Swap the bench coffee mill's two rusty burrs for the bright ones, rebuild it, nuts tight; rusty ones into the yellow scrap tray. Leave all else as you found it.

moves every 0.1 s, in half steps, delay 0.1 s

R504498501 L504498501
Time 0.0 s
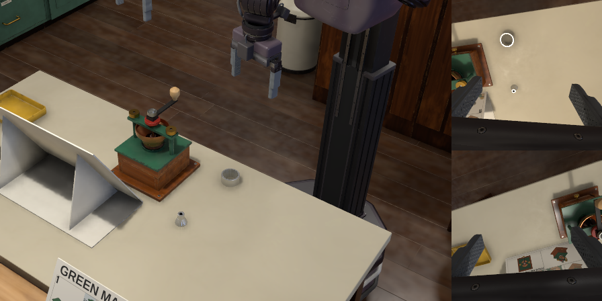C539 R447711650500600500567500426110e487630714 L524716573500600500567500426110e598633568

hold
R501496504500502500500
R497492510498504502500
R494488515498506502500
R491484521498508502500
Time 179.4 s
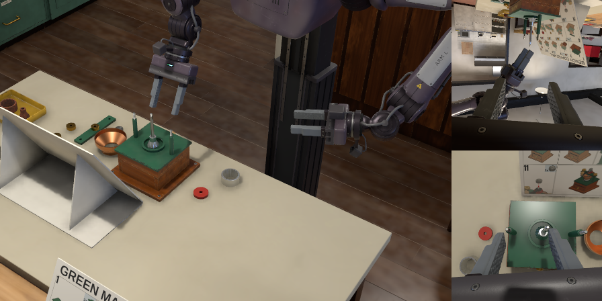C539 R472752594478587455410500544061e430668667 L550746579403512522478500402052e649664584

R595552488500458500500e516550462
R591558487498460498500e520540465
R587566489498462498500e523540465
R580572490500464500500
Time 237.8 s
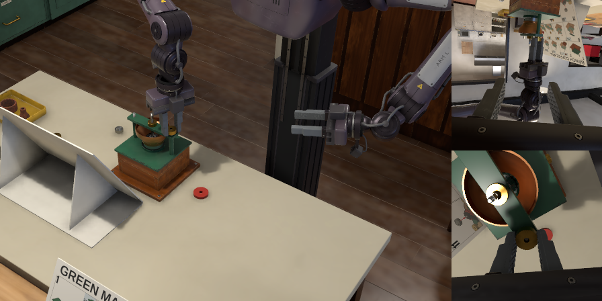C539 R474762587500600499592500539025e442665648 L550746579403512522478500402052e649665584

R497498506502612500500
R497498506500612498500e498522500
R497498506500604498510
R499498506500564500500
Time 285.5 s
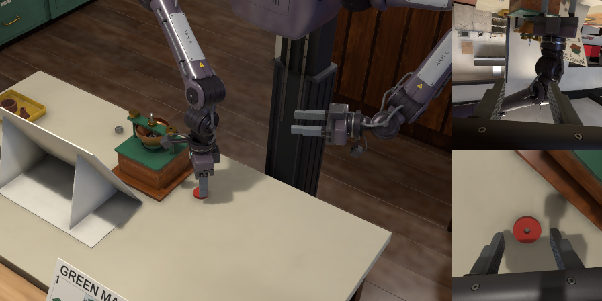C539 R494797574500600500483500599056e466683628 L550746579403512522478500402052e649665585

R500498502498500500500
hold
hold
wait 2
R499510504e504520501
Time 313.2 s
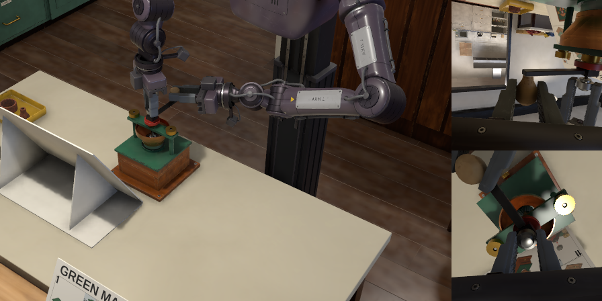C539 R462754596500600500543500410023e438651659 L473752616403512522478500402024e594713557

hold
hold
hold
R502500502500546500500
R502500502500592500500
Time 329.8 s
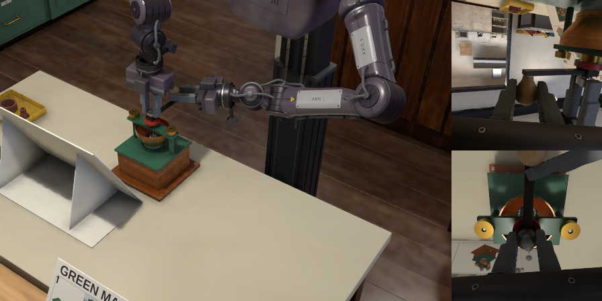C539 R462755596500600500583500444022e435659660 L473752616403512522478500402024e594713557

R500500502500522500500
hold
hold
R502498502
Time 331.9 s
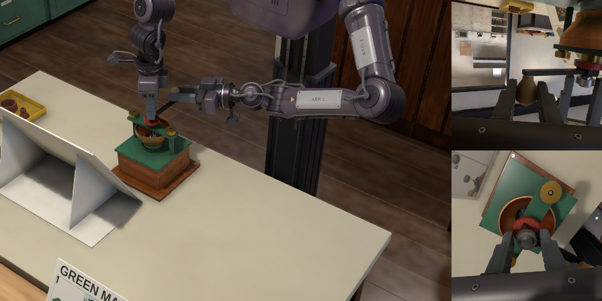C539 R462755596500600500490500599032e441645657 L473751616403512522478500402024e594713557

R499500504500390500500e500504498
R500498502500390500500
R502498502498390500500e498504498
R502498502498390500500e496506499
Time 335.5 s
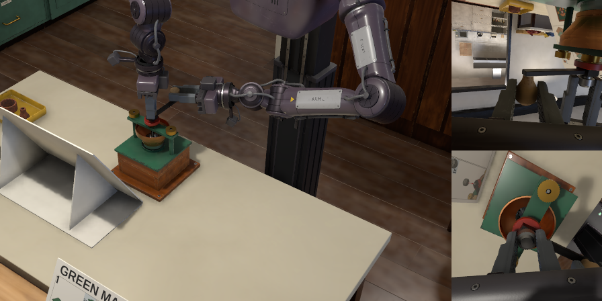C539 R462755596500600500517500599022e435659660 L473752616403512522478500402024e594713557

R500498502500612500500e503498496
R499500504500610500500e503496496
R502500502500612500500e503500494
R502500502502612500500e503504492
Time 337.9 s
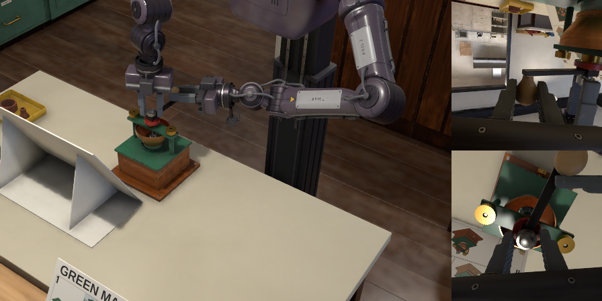C539 R461755596500600500600500498032e436656659 L473752616403512522478500402024e594713557

R502498502500390500500
R502500502500390500500e515472492
R501500504500388500500
R500498502500388500500
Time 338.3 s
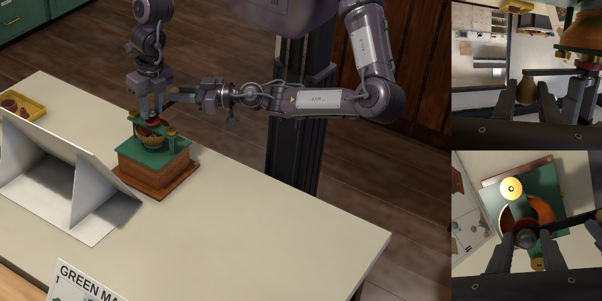C539 R462755596500600500568500574032e439650658 L473752616403512522478500402024e594713557

R500498502500390500500
R500498502500390500500e509488493
R502498502500388500500e503496496
R502498502500388500500e500500498
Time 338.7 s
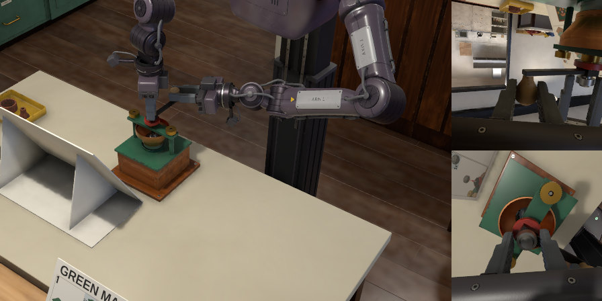C539 R461755596500600500489500599032e442646657 L473752616403512522478500402024e594713557

R502500502500390500500e498504500
R500500502500390500500
R500498502500388500500e500502498
R502498502498388500500e498504500
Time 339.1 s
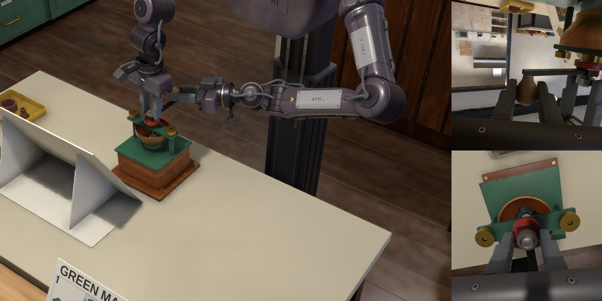C539 R461755596500600500419500558032e442645657 L473752616403512522478500402024e594713557

R502498502498390500500e498504500
R499498504500390500500e498504500
R502500502500388500500e503502496
R502500502500388500500e501504496
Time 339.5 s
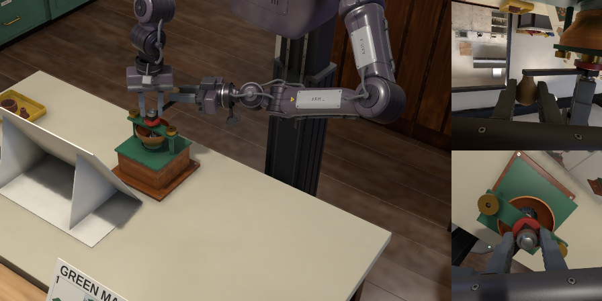C539 R461755596500600500402500478032e441645657 L473752616403512522478500402024e594713557

R502498502500390500500e503500496
R500498502500390500500e500502498
R500498502500388500500e501504496
R500498502500396500481e501504496
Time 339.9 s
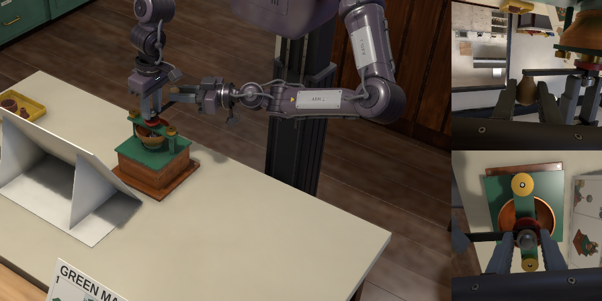C539 R462755596500600500452500412032e442645657 L473752616403512522478500402024e594713557

R502500502500436500500
R502500502500478500500
hold
hold
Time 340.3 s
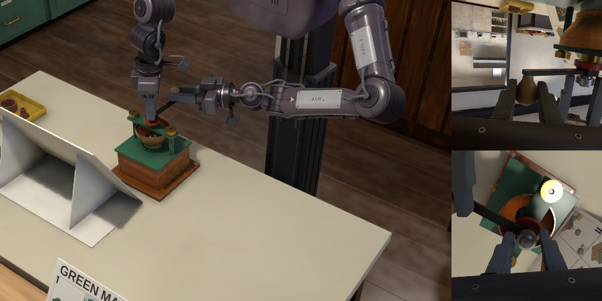C539 R462755596500600500500500400025e442645657 L473752616403512522478500402024e594713557

hold
hold
hold
R502498502500548500500
R502498502500598500500
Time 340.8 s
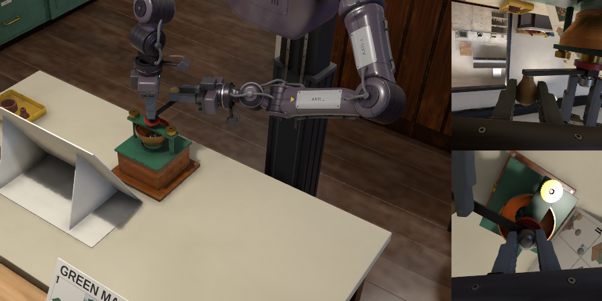C539 R462755596500600500495500400022e442645657 L473752616403512522478500402024e594713557

R500498502500614500500
R500498502500616500500
R502498502498616500500
R502498502500616502500
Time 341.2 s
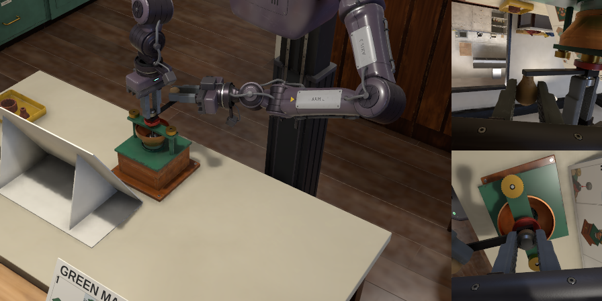C539 R462755596500600500421500439022e438652658 L473752616403512522478500402024e594713557

R502498502500616500500e492524501
R500498502500616500500
R500498502500616500500
R500498502500616502500e498508500
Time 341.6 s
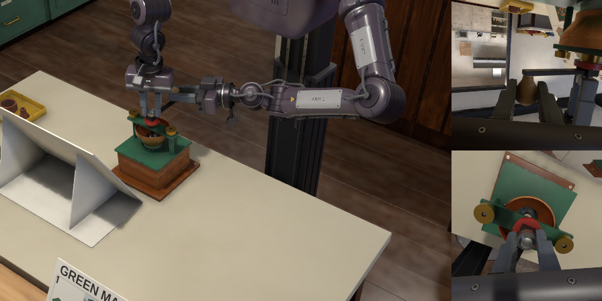C539 R462755596500600500402500522022e435657660 L473752616403512522478500402024e594713557

R500498502500616502500e503500496
R502498502500616502500e505494495
R500498502500616502500
R500498502500616500500e503496496
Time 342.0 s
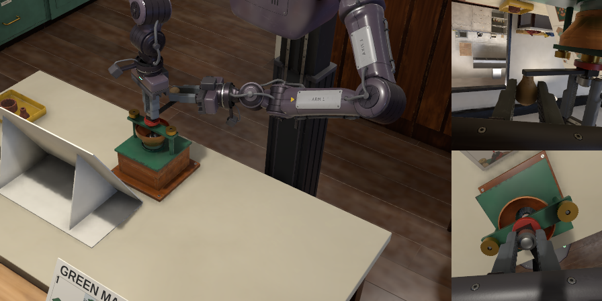C539 R462755596500600500455500589022e435659660 L473752616403512522478500402024e594713557

R500498502500616500500
R500498502502616500500e503500494
R499498504502616500500e503496496
R501498504500616502500e505498493
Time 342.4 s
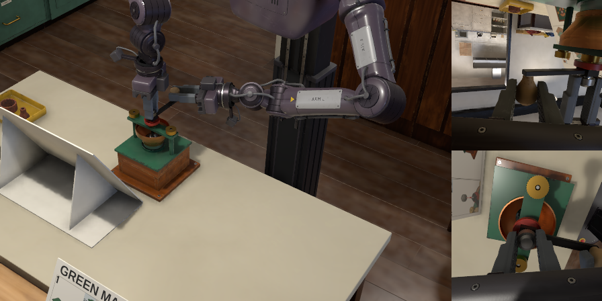C539 R462755596501600500540500592022e435659660 L473752616403512522478500402024e594713557

R502498502500618500500e503502494
R500498502500616500500e503502494
R500498502500616500500e503500494
R500498502500612500500
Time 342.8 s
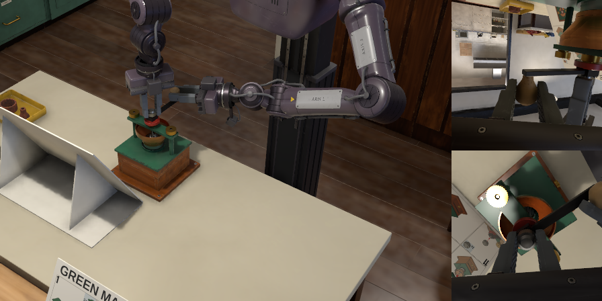C539 R462755596500600500596500528022e435659660 L473752616403512522478500403024e594713557

R500498502500588500500e501508496
R500498502500562500500e505492495
R502498502500552500500
R502498502500548500500e503504494
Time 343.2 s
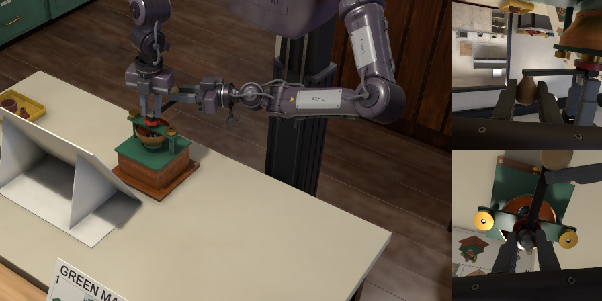C539 R461755596500600500595500469022e435659660 L473752616403512522478500403024e594713557

R502498502500548500500
R502498502500544500500
R502498502500528500500
R502498502500512500500
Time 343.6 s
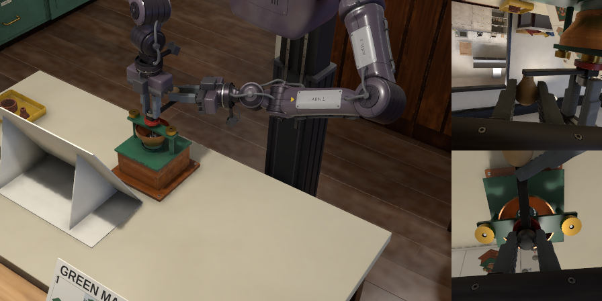C539 R461755596500600500580500439022e435660660 L473752616403512522478500402024e594713557

hold
hold
R502498502500502500510
hold
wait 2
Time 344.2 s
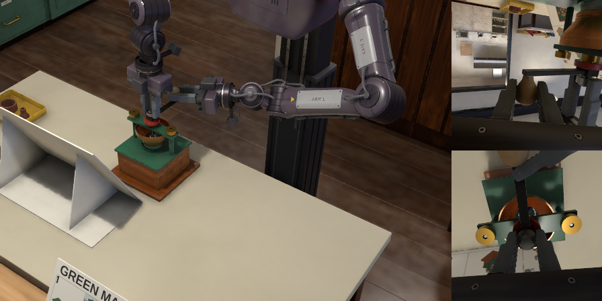C539 R461755596500600500578500438022e434661660 L473752616403512522477500403024e594713557

hold
hold
hold
hold
R500500502500456500500
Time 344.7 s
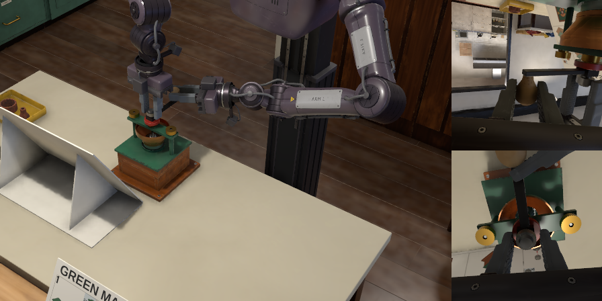C539 R462755596500600500578500437032e434661660 L473752616403513522478500402024e594713557

R500500502500412500500e509478493
R500498502500398500500
R502496502500398502500
R502498502500398502500e511476492
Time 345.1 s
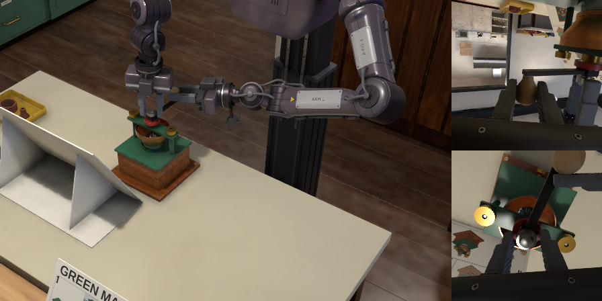C539 R461755596500600500600500494032e436657660 L473752616403512522478500403024e594713557

R502500502500396500500
R500498502500396500500
R500498502500404500481e511476496
R500498502500440500500
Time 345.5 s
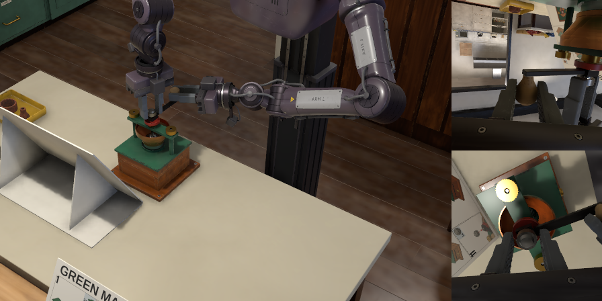C539 R461755596500600500575500566032e438652659 L473752616403512522478500403024e594713557

hold
hold
hold
hold
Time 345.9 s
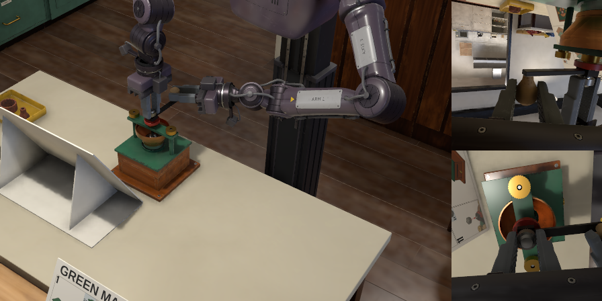C539 R461755596500600500562500578022e439650658 L473752616403512522478500403024e594713557

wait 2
R502498502500518500500
R502498502500538500500
R500498502500548500500
R500498502498544500500
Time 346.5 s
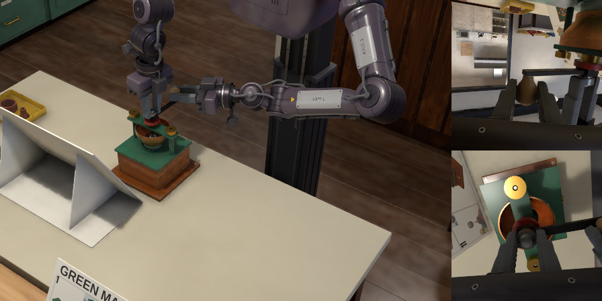C539 R462755596500600500572500570023e438651658 L473752616403512523477500403024e594713557

R500498502498528500500
R499498504500512500500
hold
hold
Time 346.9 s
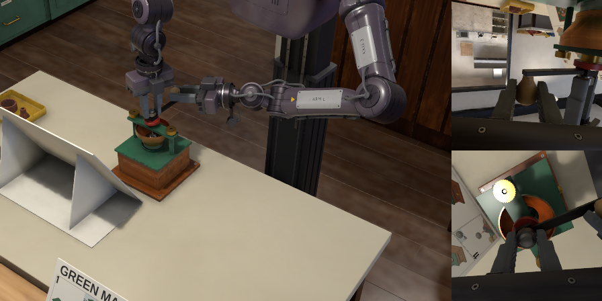C539 R462755596500600500584500554024e437653659 L473752616403512522477500403024e594713557

hold
hold
R499498504
hold
hold
R499498504500502500518 L497498504500500500528
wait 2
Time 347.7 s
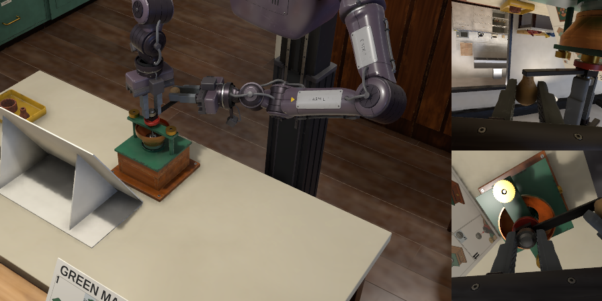C539 R462755596500600500584500554024e437653659 L473752616403512523477500403024e594713557

hold
L500500502
hold
hold
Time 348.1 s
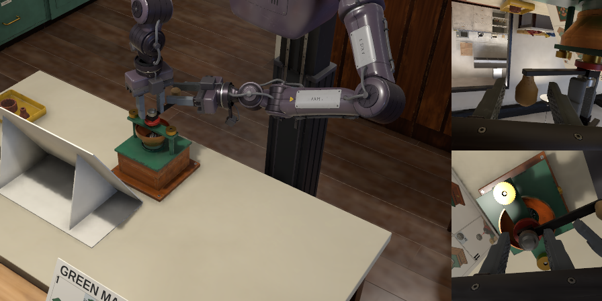C539 R461755596500600500585500553042e437653659 L472751616403512523477500403052e593713557

hold
hold
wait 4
R502500500
hold
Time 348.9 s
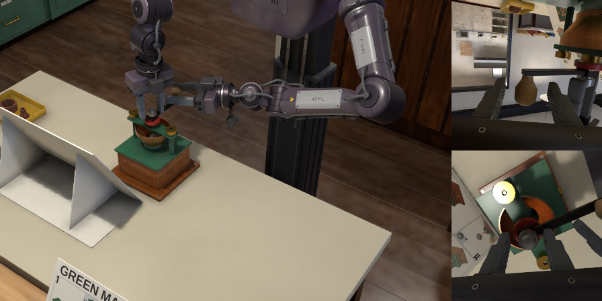C539 R461755596500600500585500553042e437653659 L473752616403512522477500403052e593713557

hold
hold
R501474504e506482503 L527496498
R501448504 L554492492
R504426503 L575488485e561464495
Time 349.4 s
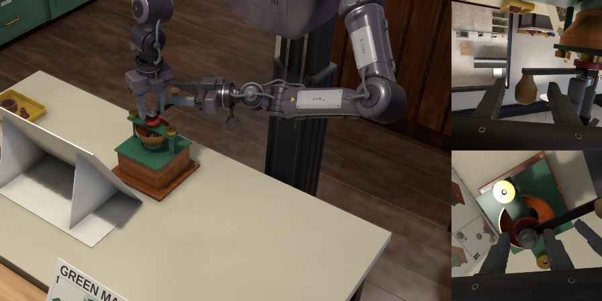C539 R461753596500600500585500553042e438651659 L475751615403513523477500403052e595712557

R504418503 L586488483e571454499
R502428502 L588488481e578450506
R500448502 L588488483e581448512
R500474502 L588488483e582444520
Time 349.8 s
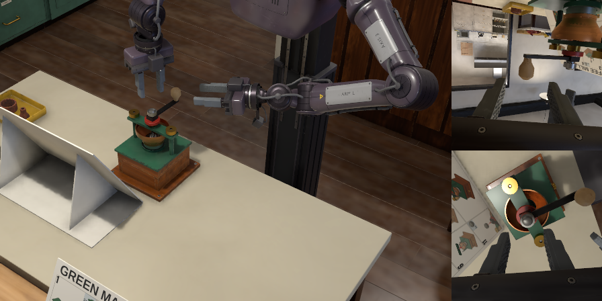C539 R462737596500600500585500553042e439643663 L493749611403513522478500403052e612703557

L586488483e577440526
L571490486
R499500504 L550492491
L527496498
